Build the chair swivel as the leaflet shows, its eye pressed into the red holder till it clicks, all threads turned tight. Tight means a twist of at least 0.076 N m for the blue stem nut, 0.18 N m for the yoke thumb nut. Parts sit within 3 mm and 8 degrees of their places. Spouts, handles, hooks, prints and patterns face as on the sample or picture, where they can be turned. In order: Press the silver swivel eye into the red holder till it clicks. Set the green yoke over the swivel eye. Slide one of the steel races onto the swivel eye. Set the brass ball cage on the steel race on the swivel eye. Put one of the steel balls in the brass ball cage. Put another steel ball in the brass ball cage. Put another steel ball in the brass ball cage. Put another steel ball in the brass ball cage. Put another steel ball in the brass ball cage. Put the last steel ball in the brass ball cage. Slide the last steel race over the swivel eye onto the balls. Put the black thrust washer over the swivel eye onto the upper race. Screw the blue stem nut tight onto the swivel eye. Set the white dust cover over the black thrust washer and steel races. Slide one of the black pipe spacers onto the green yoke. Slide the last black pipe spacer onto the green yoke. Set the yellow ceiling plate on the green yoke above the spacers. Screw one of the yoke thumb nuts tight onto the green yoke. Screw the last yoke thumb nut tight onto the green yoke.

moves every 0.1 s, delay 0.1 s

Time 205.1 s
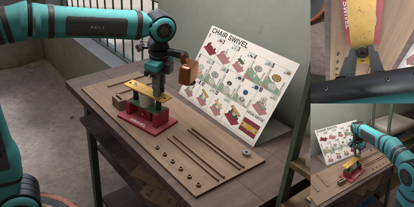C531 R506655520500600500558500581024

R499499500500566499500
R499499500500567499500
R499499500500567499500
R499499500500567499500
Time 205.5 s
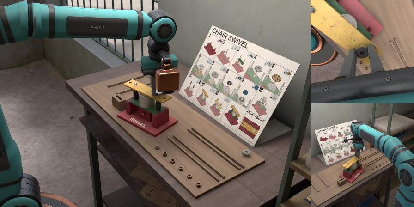C531 R506655520499600500599501513024

R499499500500566499500
R499499500500566499500
R499499500500558499500
R499499500500537499500
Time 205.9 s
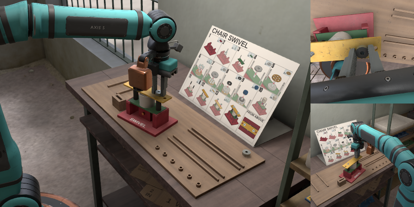C531 R506655520500600500577500436024

hold
hold
hold
hold
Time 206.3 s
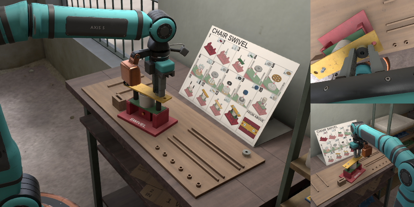C531 R506655520500600500552500415024

R499499500500500499510
R499499500500500499508
hold
R499499499500500500500
R499499499500492500500
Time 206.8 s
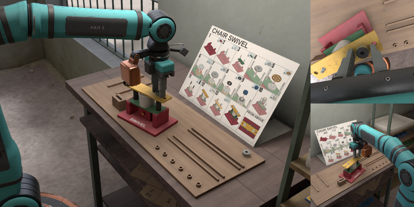C531 R506655520500600500552500415032

R499499499500471500500
R499498500500450500500
R499498500500437500500
R499499500500434499500
